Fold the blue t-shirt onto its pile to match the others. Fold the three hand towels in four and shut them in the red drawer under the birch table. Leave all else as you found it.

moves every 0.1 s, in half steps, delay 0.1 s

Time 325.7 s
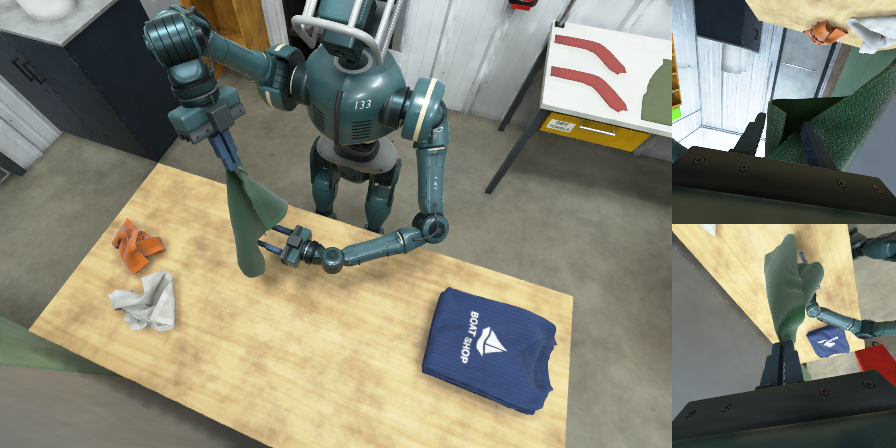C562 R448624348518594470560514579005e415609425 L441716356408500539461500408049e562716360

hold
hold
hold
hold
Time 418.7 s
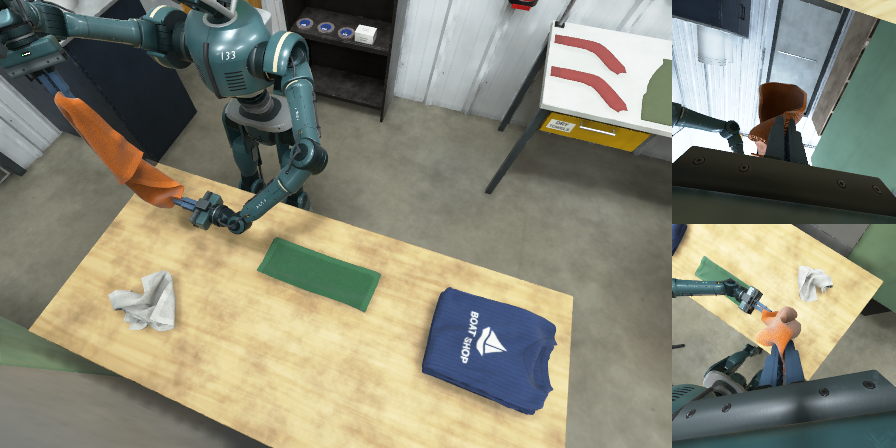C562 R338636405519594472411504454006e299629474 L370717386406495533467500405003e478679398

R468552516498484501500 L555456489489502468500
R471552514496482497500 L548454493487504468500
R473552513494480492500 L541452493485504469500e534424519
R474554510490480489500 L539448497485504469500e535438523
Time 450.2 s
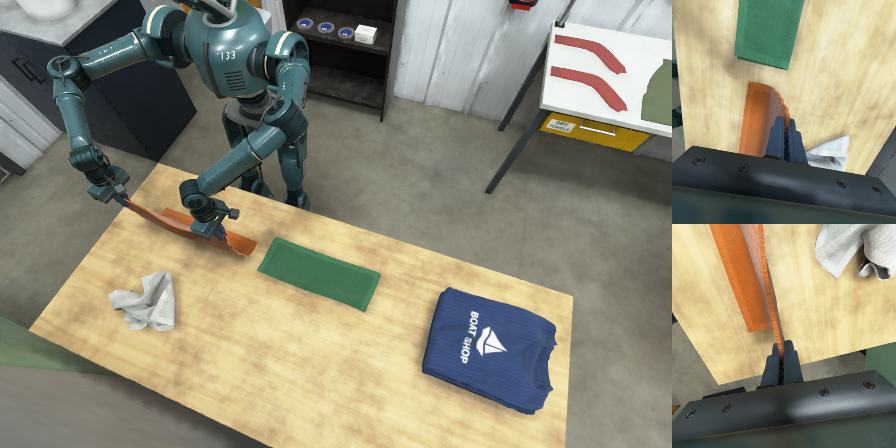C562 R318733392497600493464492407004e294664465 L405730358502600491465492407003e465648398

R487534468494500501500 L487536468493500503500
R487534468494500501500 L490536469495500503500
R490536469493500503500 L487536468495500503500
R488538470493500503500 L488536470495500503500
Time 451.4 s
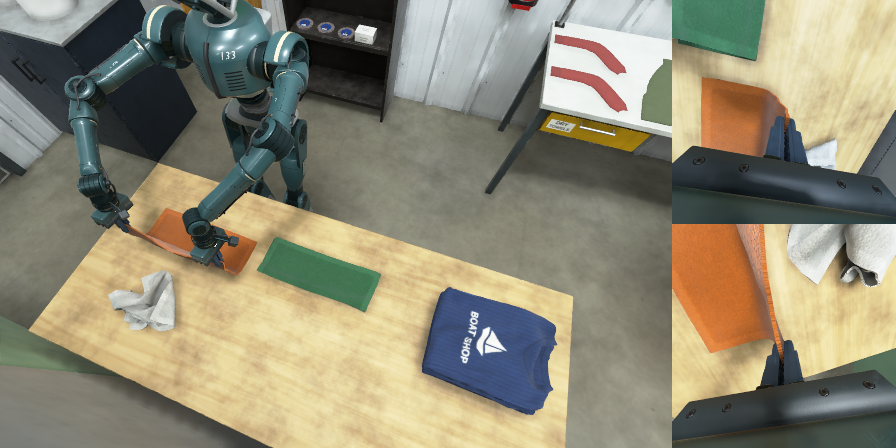C562 R312750378493598484464483408004e301675457 L400747344498598482465483408003e455662396

hold
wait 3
R502500504498500501500 L503502505498500501500
R503502510496500500500 L503504512496500502500
R502506519494498501500 L505508520495500503500
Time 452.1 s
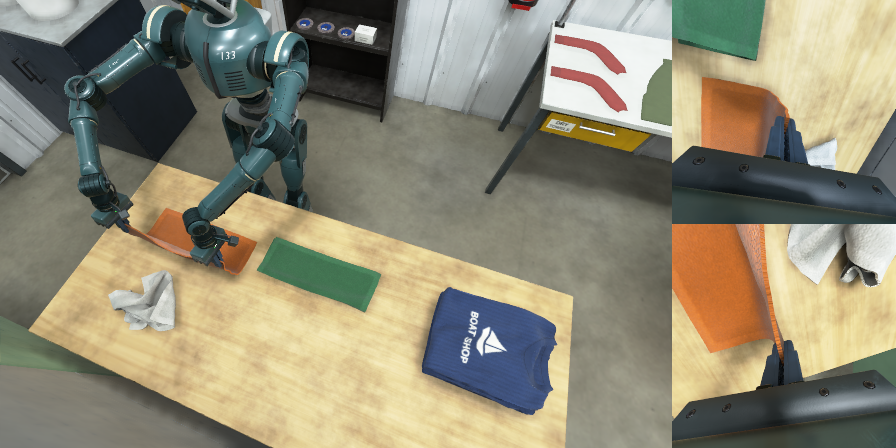C562 R312750378493598484465482408004e301674458 L400748345498598482465482408003e455662396

R504508522492498502500 L505510524493500503500e528502498
R507510528490500503500 L507514528491500504500e535504499
R508512530489500501500 L509516529490500507500e537508498
R508514531489500501500 L508518531490500507500e538510500
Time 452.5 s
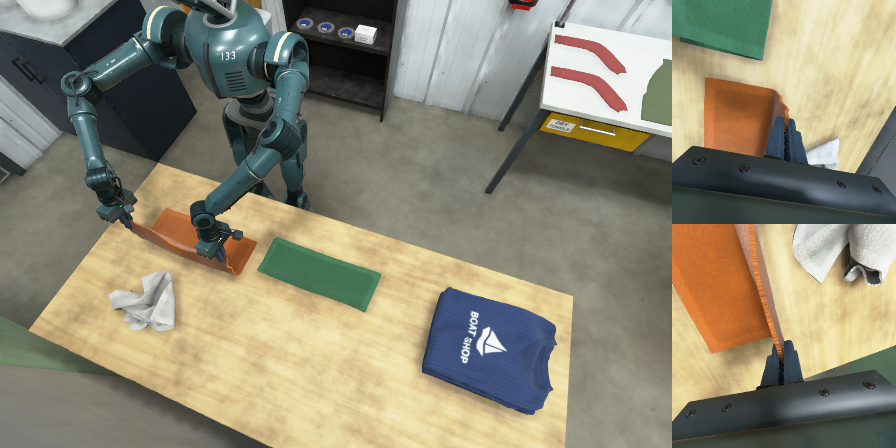C562 R313752383492597478465477409004e296674463 L401750349496597477465477409003e461661396

R509518533490500503500 L509520533492500506500e536516501
R510520531490498503500e483498524 L510522531493500503500e535522503
R510522531492498502500 L509522529491500504500e534528501
R509520529492500502500e492500511 L509524529492500506500e533532504
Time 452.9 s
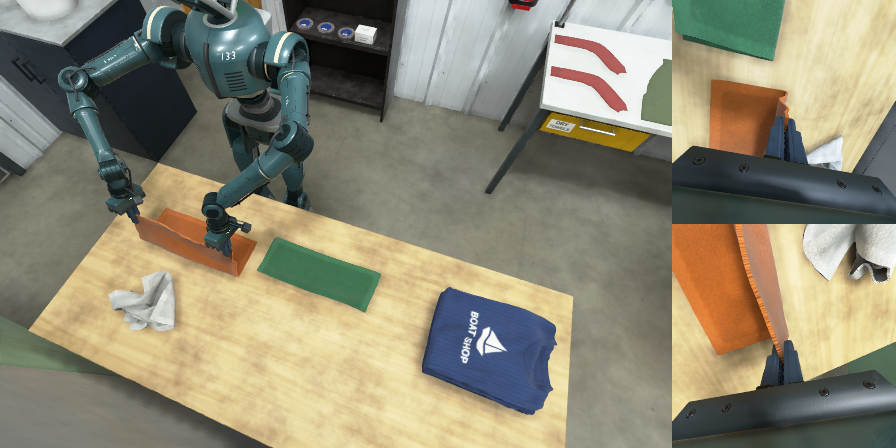C562 R315755390490595471466469411004e291674468 L403754356492595471466470411003e468664396

R510524531492500502500e488512521 L509526529492502506500e533536504
R509524529490500503500e488516521 L511526528491502504500e530538508
R509526529490500503500 L509526527491500504500e526540508
R509526527490500503500 L508526525492500506500e529542510
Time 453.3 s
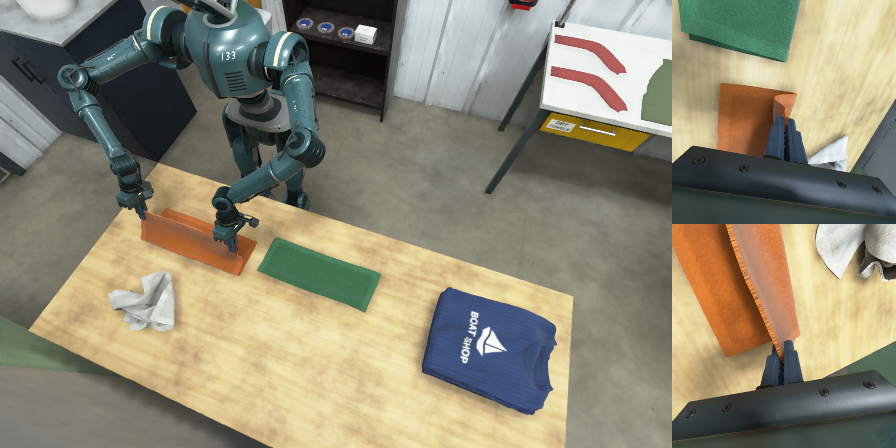C562 R317760396489593465467463413004e289676473 L405759362488593465467463413003e475672397

R510528526490500503500 L509530527490502507500e528550513
R509528524488498503500 L509528524487502506500e530552517
R509526524487498504500 L509528524487500506500e529554519
R508528525488500503500 L507530523489500505500e527562525
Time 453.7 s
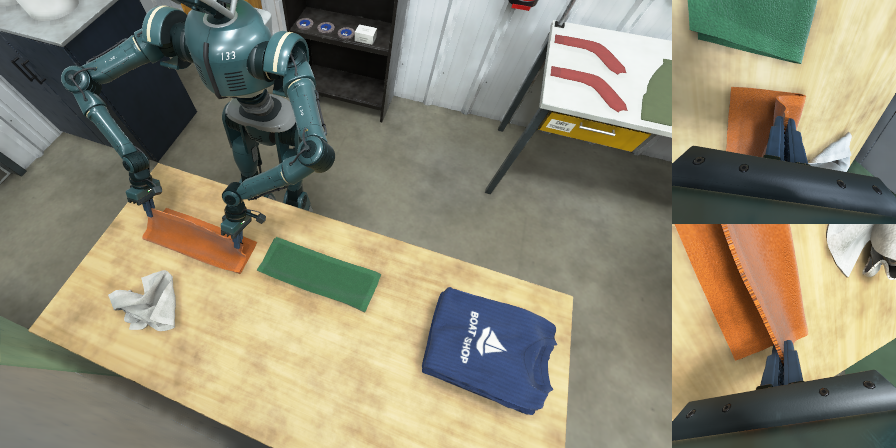C562 R319766401486590458468455416004e287680477 L407765368484590458468455416003e482681399

R508530521488500503500 L506532522489500505500e531570532
R508530516488500503500 L506532517488502508500e527566534
R507532514488500503500 L506534513488502508500e525558534
R503528512490500503500 L505532511490502507500e517550532
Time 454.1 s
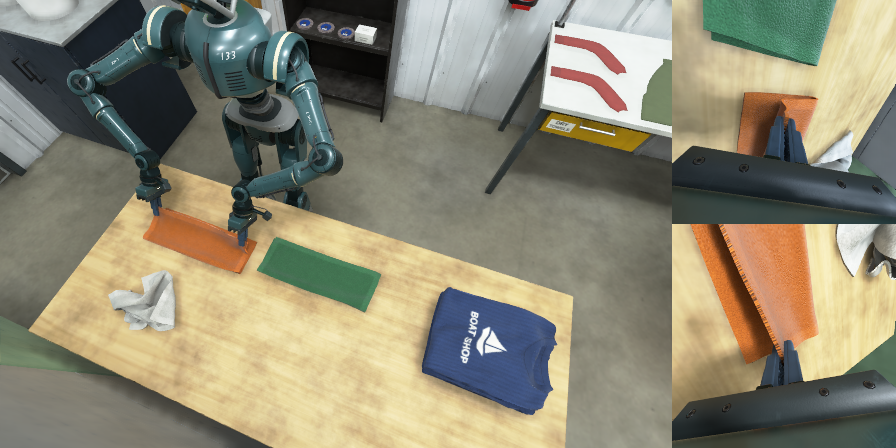C562 R320772405484585450470447421004e287686480 L408772372480585452470448420003e488695406

R502526508492498502500 L504530509494500505500e514542529
R503520505494498501500 L503522505495500504500e509532522
R502516504495500503500 L502516504495500503500e505522515
R500508500496500502500 L501508502e502512508
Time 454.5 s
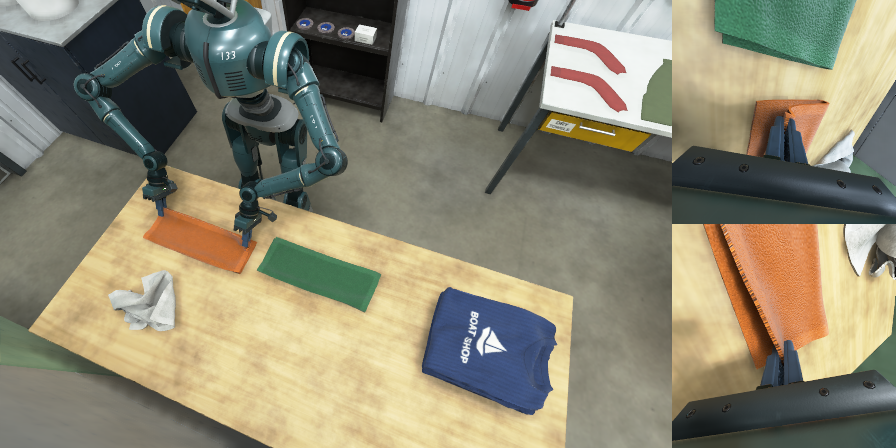C562 R321778407483582445471442424004e287690482 L409778374477582447471443423003e491704411

hold
hold
hold
R500498500500500500514 L499500498500500500514
L499498498
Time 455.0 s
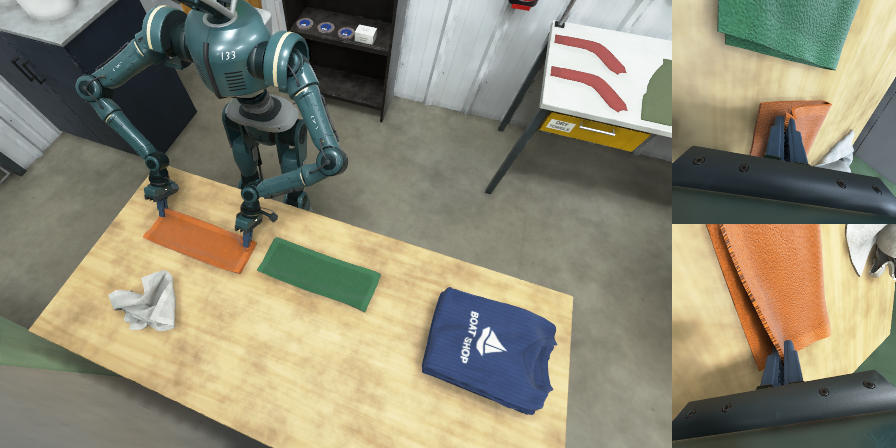C562 R321779407483581444471441425004e288692483 L409779374476581446471441424003e491705412

R500498500
R500498500 L500498500
R500496500 L500498500
R501496502 L501496502e505506506
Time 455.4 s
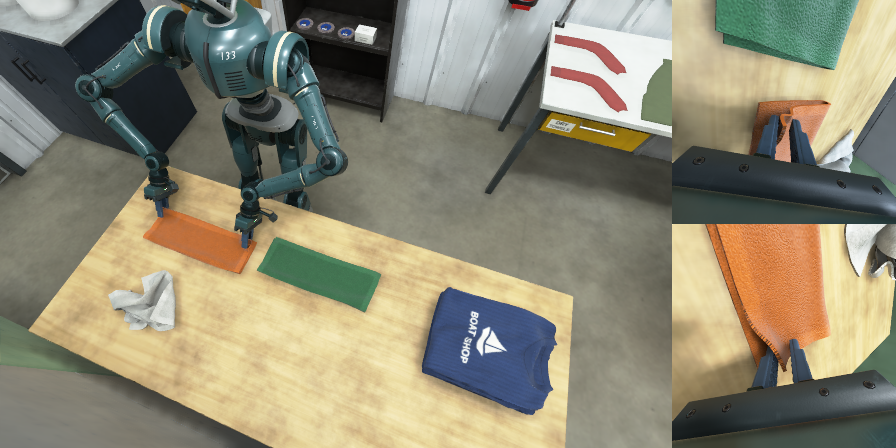C562 R321778407483581444471441425018e288691483 L409778374476581446471441424017e491705412

R502498514504500498500 L508496512504502498500e513512514
R504498527509500496500 L516498524510502497500e519512517
R505498533510500497500 L519498531510500497500e521512521
R506498535510500497500 L519498531507500497500e522514523
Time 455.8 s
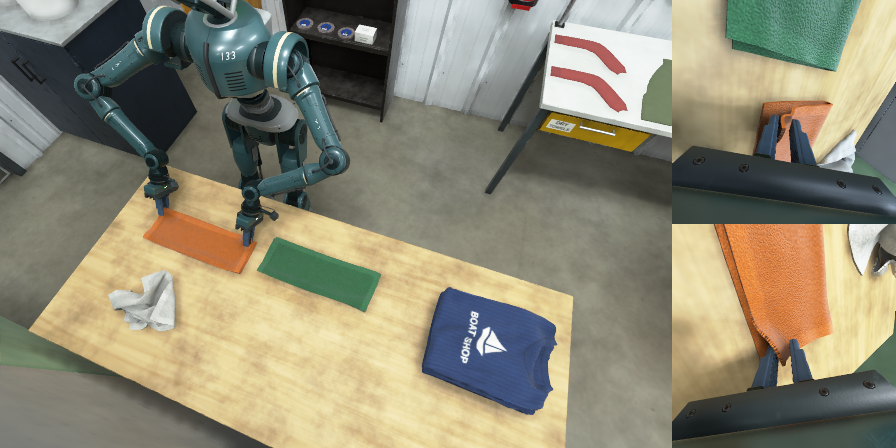C562 R321778410484582446471444423018e287690484 L411778376477583449470444423017e493707415

R504498536507500497500 L520498528507500497500e521512521
R503496534507500497500 L519496526507500497500e519504515
R503494525507500497500 L514494520507500497500
R502490519506502499500 L512492516505500497500
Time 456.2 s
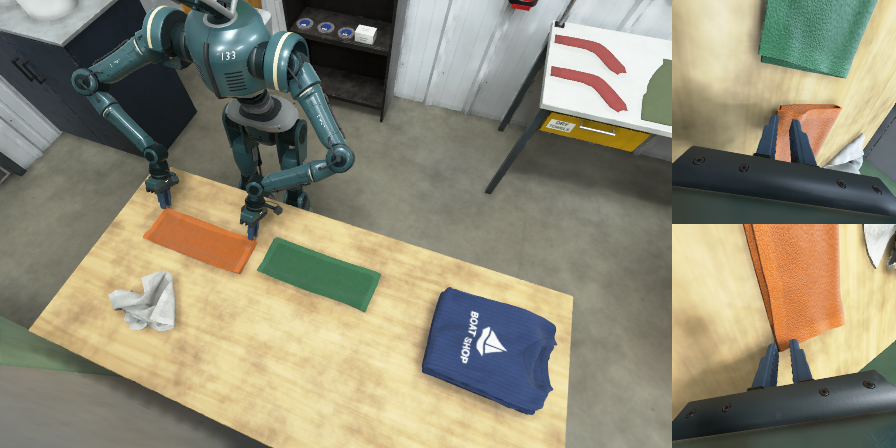C562 R322777417486586451470449420018e285688487 L415777383479586454469449420017e498709419

R501486515504500500500 L510486511504500500500
R501480515504500498500 L508478512504500500500
R499472512504500498500 L506472508504500498500
R500468509504500498500 L505468506504500498500
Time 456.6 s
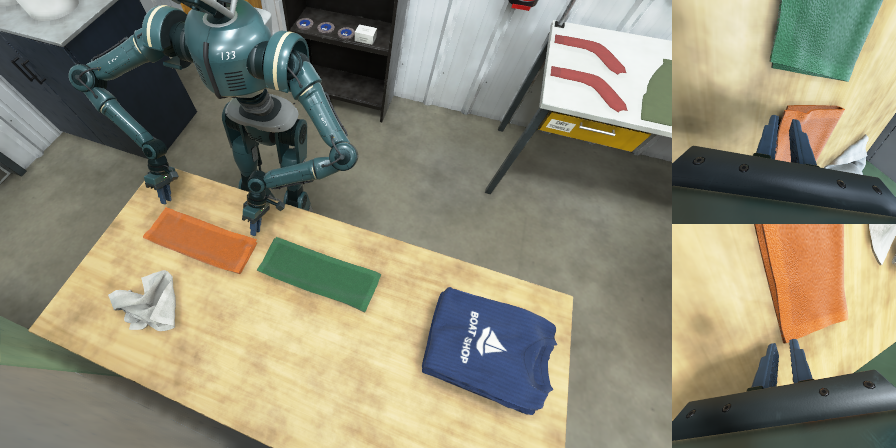C562 R322774421486588454469452418018e283686489 L417774386480588457469452418017e500707419

R500462504504500498500 L504464505505500497500
R500462504504500498500 L504462505
R501476502 L501474502
R500492500
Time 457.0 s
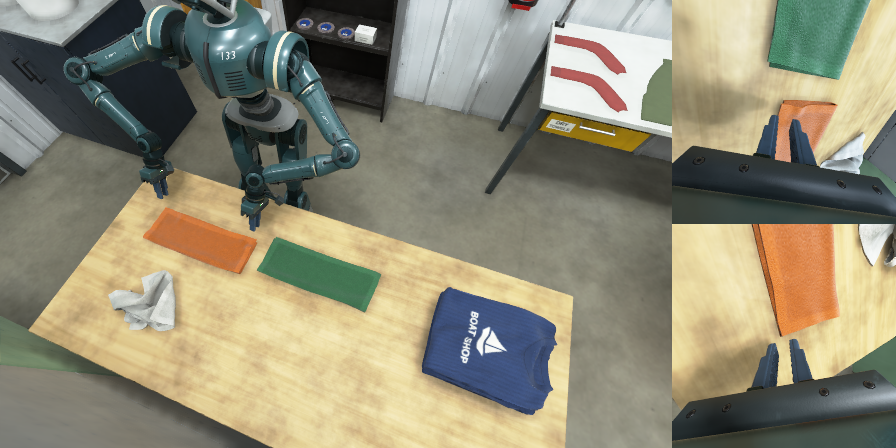C562 R322766423488589456468455417018e281681492 L418766387481589459468455417017e502704418

hold
hold
R501494493499504498500 L500494500502500504500
R499490485498510496503 L498486501503502507503
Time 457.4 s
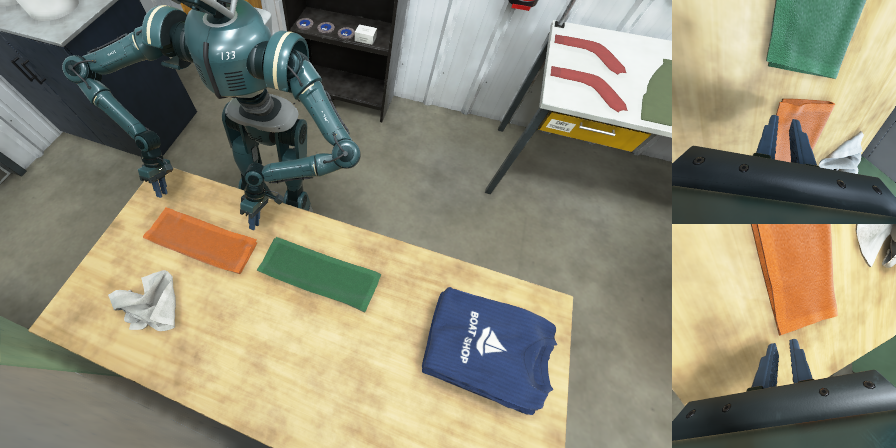C562 R322765423488589457468455416018e281681492 L418765387481589460468455416017e502703418

R498482472497516493500 L498476501505502511500
R499478465496520491503e503492483 L497468499507504514500
R499472456495524489500e505490478 L497462499509504518500e528468502
R499472452494528487503e507494477 L496458500510504520503
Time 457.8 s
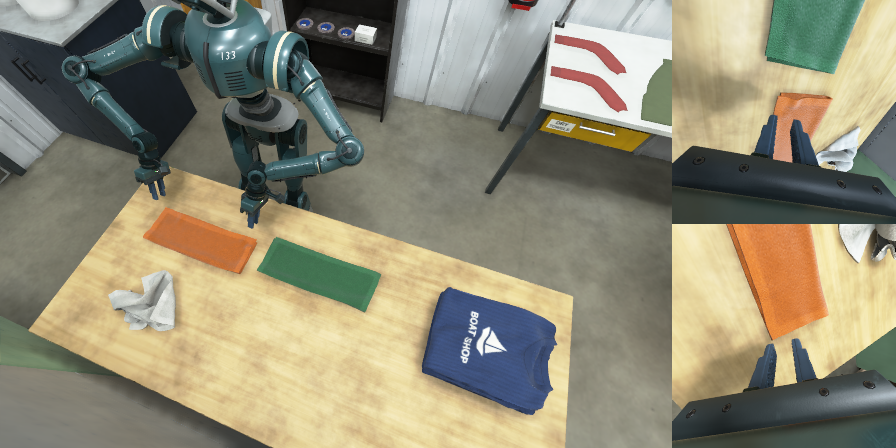C562 R322762417487589456458455421023e282680489 L418761387474589463470456415020e505700419

R499472447493530486500 L495458498510506522500
R501476446493530486503 L493460499510506522500
R501480446491530486500 L495462498510506522500
R501484446491528486500 L493464499510506522503
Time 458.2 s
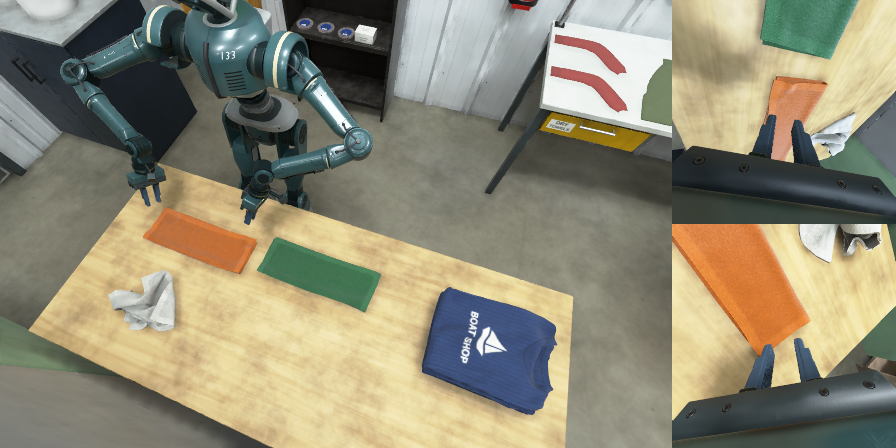C562 R322756407487588454438457435029e284679484 L417752387459586471473458413023e511694420

R500488445490528485500 L493466499513506523500
R503492441490526485504 L492466497516504524500
R505494442489524486500 L490468498516504524500
R506494439488526484500e520510468 L488468497517506525504
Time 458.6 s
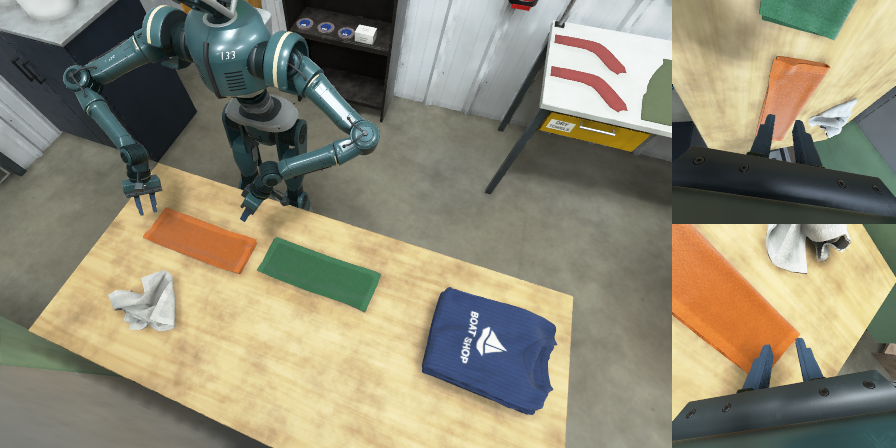C562 R323753395487586451422461452033e287682478 L415745386444581480476462411026e516690422

R507494437487526482500e522510467 L488468497517506525500
R508494434487526482504 L487468495517506525500
R509496436488526484500 L487470495518506524500
R507496437486524485500 L487472495518506524503
